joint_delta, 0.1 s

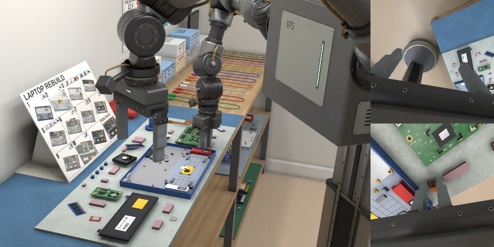R joints 51 96 -122 116 -21 -21 -28, 127 -556 27, 0 0 -100, -84 -55 0, 17. L joints 132 7 -137 100 -43 35 -160, 531 123 371, 0 0 -100, 34 -94 0, 110. Torso joints 842. Base. Camera 742 982 766, -31 -88 -37, -95 31 4

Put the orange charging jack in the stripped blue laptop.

R496499496508507491501500 B500500500
